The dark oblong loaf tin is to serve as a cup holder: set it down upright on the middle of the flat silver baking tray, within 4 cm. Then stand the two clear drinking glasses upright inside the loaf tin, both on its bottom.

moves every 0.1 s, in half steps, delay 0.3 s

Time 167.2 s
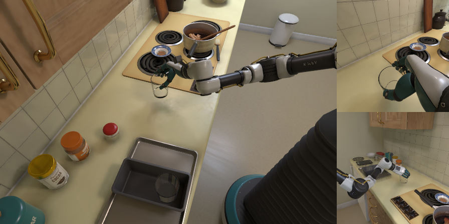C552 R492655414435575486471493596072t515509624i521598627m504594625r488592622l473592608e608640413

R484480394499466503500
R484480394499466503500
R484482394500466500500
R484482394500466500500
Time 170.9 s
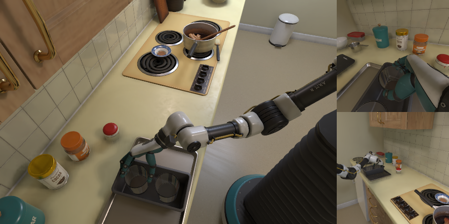C552 R477667314482574435402493519074t515507625i520598626m504595625r488592622l473593608e589641355

Ri500505498m500505500
Rt500493500m501500500
Ri501500500m500498500r500501500l500502499
Rm500498500
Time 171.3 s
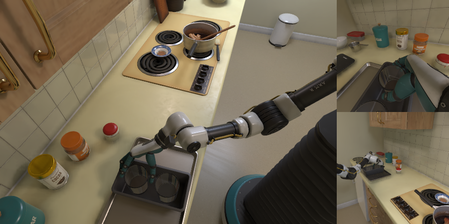C552 R477667314483574436402493519092t515496625i520603625m504601625r487598622l472597606e589641355

Ri501502499
hold
hold
Ri500504499
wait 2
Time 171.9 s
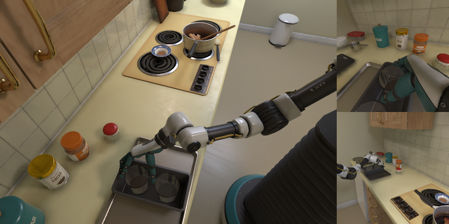C552 R477667314483574435402493519090t515495625i521600626m504599625r487599622l473598606e589641355

Ri500498500
Ri500496500
Ri500496500
Ri500500499
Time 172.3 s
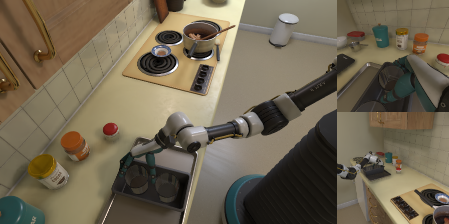C552 R477667314483574436402493519092t515495625i521603625m504599625r487599622l473598606e589641355

Ri500503497
hold
hold
R502478499i500501500
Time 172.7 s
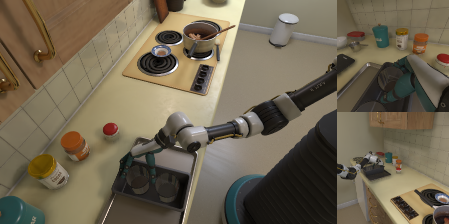C552 R477667314483574436402493519089t515494625i521597627m504599625r487599622l473598606e589641355

R502448499
R509420503499500503500
R528406508
R549404513
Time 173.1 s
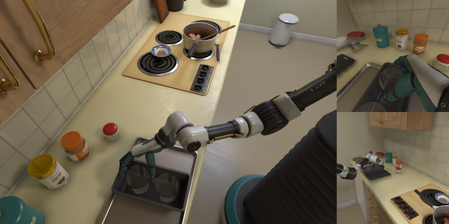C552 R477663314483574436402493519090t515494625i521600625m504599625r487599622l473598606e589640355

R565412518
R579424522
R586436524
R581448522
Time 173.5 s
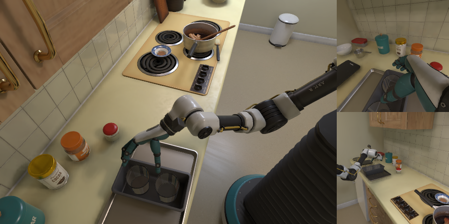C552 R485645317482574435402492519090t515494625i521599625m504599625r487599622l473598606e591644359

R567460518
R546472510
R520486504
R506496500
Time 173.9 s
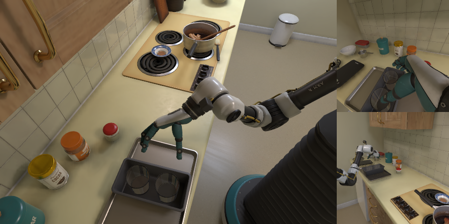C552 R501634322481574435402492519090t515494625i521599625m504599625r487599622l473598606e597649366

hold
hold
hold
hold
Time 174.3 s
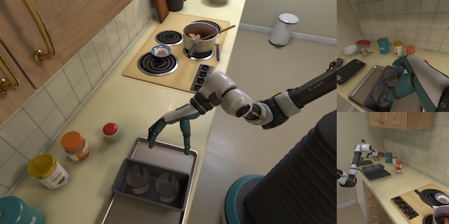C552 R503633323482574435402493519090t515494625i521599625m504599625r487599622l473598606e597649367

hold
hold
hold
hold
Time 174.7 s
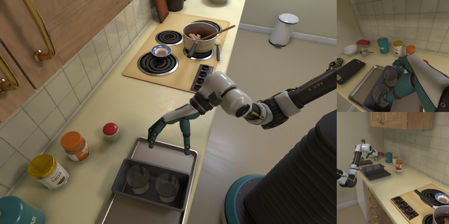C552 R503633323482574435402493519090t515494625i521599625m504599625r487599622l473598606e597649367

hold
hold
hold
hold
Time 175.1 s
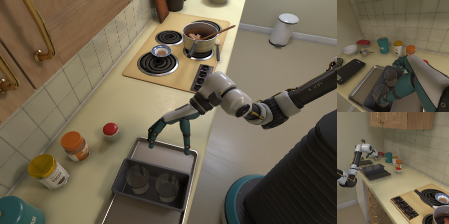C552 R503633323482574435402493519090t515494625i521599625m504599625r487599622l473598606e597649367

done
